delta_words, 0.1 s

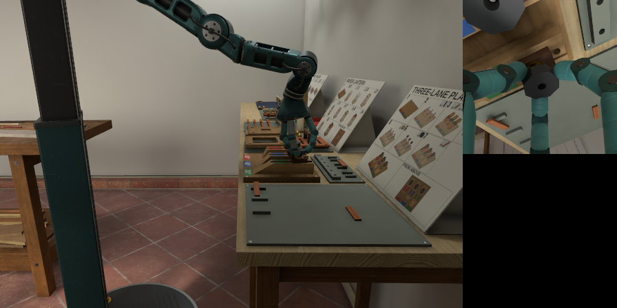R 196 242 913, 15 97 -22, 56 -26 -79, 32, tips 0 -24 152, 22 12 152, -21 12 152. Base. Camera 321, 0 26 96, 100 1 0

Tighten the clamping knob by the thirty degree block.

R right 2 cw 28 close 15t500511496i485492493m515492493 B500500500
